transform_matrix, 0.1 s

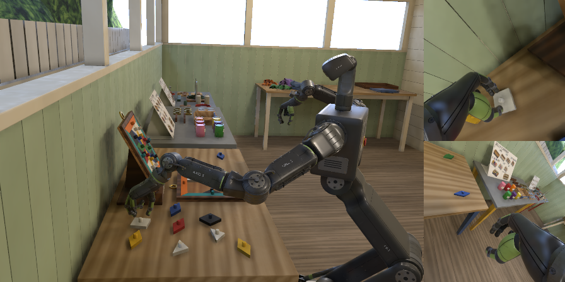R 348 -407 225, 1 1 -100, 93 -36 0, 31, tips 15 24 124, 24 70 125, 6 70 125, -10 40 66, -22 39 59. L 591 552 50, 1 -1 -100, -87 -50 0, 31, tips 15 -24 124, 24 -70 125, 7 -70 125, -10 -40 66, -22 -39 60. Base. Camera -149 1552 666, 41 -87 -27, -90 -44 3
right matrix: 0.357 0.934 0.006 0.348 0.934 -0.357 0.006 -0.407 0.007 0.003 -1.000 0.225; gripper: 0.031; thumb: 0.015 0.024 0.124; index: 0.024 0.070 0.125; middle: 0.006 0.070 0.125; ring: -0.010 0.040 0.066; little: -0.022 0.039 0.059
left matrix: 0.501 -0.865 0.008 0.591 -0.865 -0.502 -0.005 0.552 0.009 -0.004 -1.000 0.050; gripper: 0.031; thumb: 0.015 -0.024 0.124; index: 0.024 -0.070 0.125; middle: 0.007 -0.070 0.125; ring: -0.010 -0.040 0.066; little: -0.022 -0.039 0.060
base: 0.000 0.000 0.000

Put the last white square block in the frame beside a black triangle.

right thumb: 0.015 0.023 0.124; middle: 0.007 0.070 0.125; little: -0.021 0.039 0.059
left matrix: 0.501 -0.865 0.004 0.592 -0.865 -0.501 -0.005 0.552 0.006 -0.001 -1.000 0.048; gripper: 0.029; thumb: 0.015 -0.026 0.124; index: 0.024 -0.067 0.126; middle: 0.007 -0.067 0.125; ring: -0.010 -0.041 0.066; little: -0.021 -0.038 0.060
